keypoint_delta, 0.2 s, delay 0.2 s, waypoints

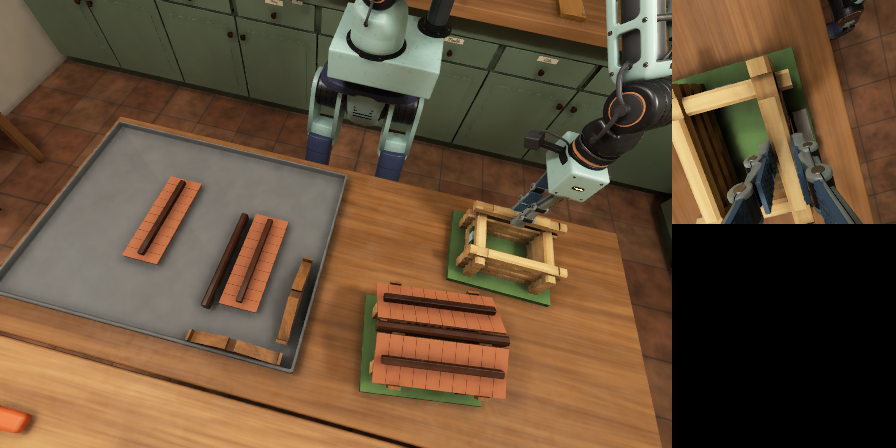R 427 560 359, -3 100 0, 26 0 97, 19. Base. Camera 671, 7 87 49, 100 -8 0

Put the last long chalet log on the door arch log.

R500506500505500518495500482
